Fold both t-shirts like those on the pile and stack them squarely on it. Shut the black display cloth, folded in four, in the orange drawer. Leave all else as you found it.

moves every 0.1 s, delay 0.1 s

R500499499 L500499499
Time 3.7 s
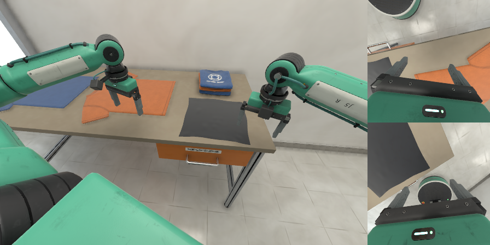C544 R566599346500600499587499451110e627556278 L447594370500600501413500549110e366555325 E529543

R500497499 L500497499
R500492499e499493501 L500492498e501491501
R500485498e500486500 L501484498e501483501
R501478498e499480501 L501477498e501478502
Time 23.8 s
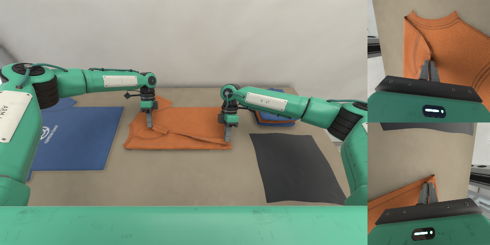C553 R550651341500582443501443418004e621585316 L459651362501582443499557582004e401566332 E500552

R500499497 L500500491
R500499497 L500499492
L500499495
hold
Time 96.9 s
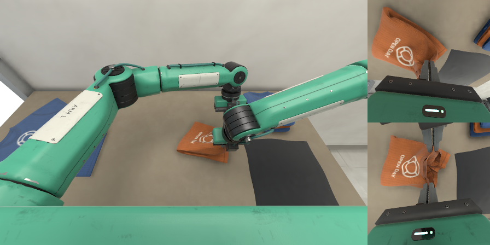C552 R540630325505597526600495499004e622541317 L547630348505595471600495500004e455570337 E500552

hold
R500499499
L499500499
hold
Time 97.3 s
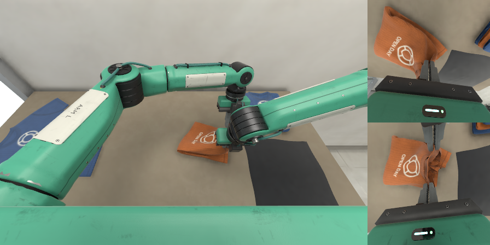C552 R541631324500597526600500500004e626542314 L548631348500596471600500500004e459569337 E500552

hold
hold
R498499499 L498499498
hold
L498499499
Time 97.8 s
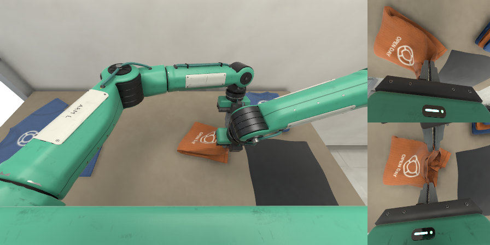C553 R541631324500597526600500499004e626542314 L548631347500596471600500500004e459569337 E500552

hold
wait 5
R498499499 L498499499 B500499500
R496499499 L496499499 B500498500
R494499499 L494499500 B499496500
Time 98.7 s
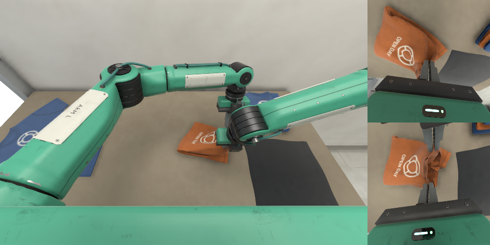C553 R541631324500597526600500499004e626542314 L548631347500596471600500500004e458569337 E500552

R493499500 L493499500 B499494500
R492499500 L492499499 B499492500
R491500500e490498507 L491499500 B499491500
R489500500 L489499501e492498502 B499490500
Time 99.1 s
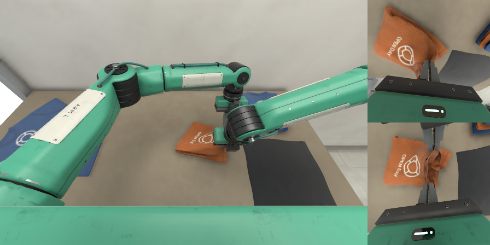C552 R539631325500597526600500500004e624542316 L545631348500596471600500500004e456569337 E500552

R487499500 L486498501499500500500e490497502 B499488500
R486498500 L486498500 B499487500
R485499500 L485499500 B498486500
R485500501 L485500500 B498485500
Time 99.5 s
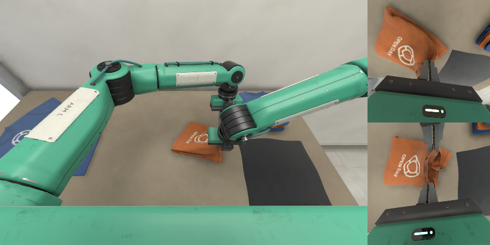C553 R535630325500597526600500500004e619541320 L541630348500596471600500500004e452568338 E500552

R484499501 L483499501 B498484500
R483499501 L483499501 B498483500
R483499501 L483499501 B498483500
R482499501 L483499501 B498483500
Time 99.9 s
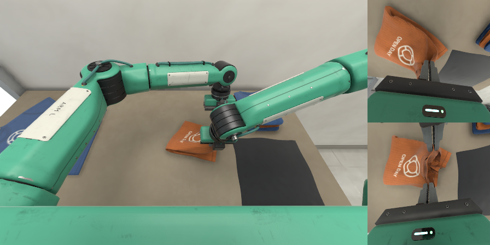C553 R527631326500597526600500499004e611542324 L534630349500596471600500500004e445568339 E500552

R482499500 L482499501 B498483500
R483499501 L483499501e485497500 B498484500
R483499501 L483499501 B498484500
R483499501 L483499501 B498484500
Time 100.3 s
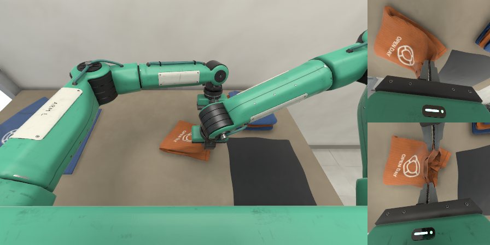C553 R521631327500597526600500499004e604542328 L527631350500596471600500500004e438568339 E500552

R484500500 L484500500 B498484500
R485499500 L485499500 B498485500
R486499501 L486499501 B499486500
R487499501 L487498501 B499487500
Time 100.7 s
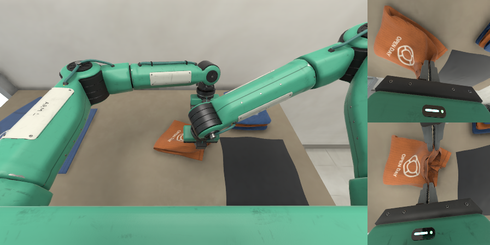C553 R514631327500597526600500499004e597543331 L521631351500596471600500500004e432568339 E500552

R488499500e488499503 L488499501 B499489500
R490499500e489499502 L490499500 B498490500
R491499500e493500502 L491499499e494498499 B499491500
R492499500 L492498500 B499493500
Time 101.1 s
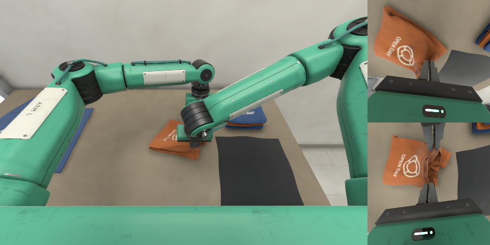C553 R509630328501597526600500499004e592542333 L516630351500596471600500500004e428568338 E500552

R495499499 L495499500 B499495500
R496500499 L496500500 B499496500
R497499499 L497499499
hold
